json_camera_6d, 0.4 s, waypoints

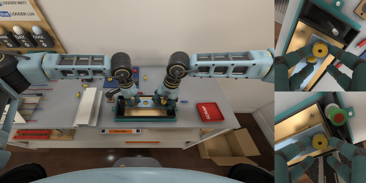R 122 57 533, -5 64 76, 91 35 -24, 28, tips 19 -22 131, 19 22 131, -19 20 131, -19 -20 130. L -30 38 546, 9 53 84, -47 -72 50, 27, tips 19 22 131, 19 -22 131, -19 -19 130, -19 19 130. Base. Head 0 55. Camera 1362, 0 -57 -82
{"right": {"position": [0.122, 0.057, 0.533], "rotation": [0.417, -0.682, 0.600, 0.908, 0.346, -0.238], "gripper": 0.028, "thumb": [0.019, -0.022, 0.131], "index": [0.019, 0.022, 0.131], "middle": [-0.019, 0.020, 0.131], "ring": [-0.019, -0.020, 0.130]}, "left": {"position": [-0.030, 0.038, 0.546], "rotation": [-0.875, 0.446, -0.187, -0.475, -0.721, 0.504], "gripper": 0.027, "thumb": [0.019, 0.022, 0.131], "index": [0.019, -0.022, 0.131], "middle": [-0.019, -0.019, 0.130], "ring": [-0.019, 0.019, 0.130]}, "base": [0.000, 0.000, 0.000], "head": [0.001, 0.961]}

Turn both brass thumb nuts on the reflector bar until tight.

{"right": {"position": [0.128, 0.060, 0.533], "rotation": [0.092, -0.753, 0.651, 0.996, 0.078, -0.051], "gripper": 0.028, "thumb": [0.019, -0.022, 0.131], "index": [0.019, 0.022, 0.131], "middle": [-0.019, 0.021, 0.131], "ring": [-0.019, -0.021, 0.131]}, "left": {"position": [-0.033, 0.034, 0.551], "rotation": [-0.667, 0.663, -0.339, -0.741, -0.549, 0.385], "gripper": 0.027, "thumb": [0.019, 0.022, 0.131], "index": [0.019, -0.022, 0.131], "middle": [-0.019, -0.021, 0.131], "ring": [-0.019, 0.022, 0.131]}, "base": [0.000, 0.000, 0.000], "head": [0.001, 0.961]}
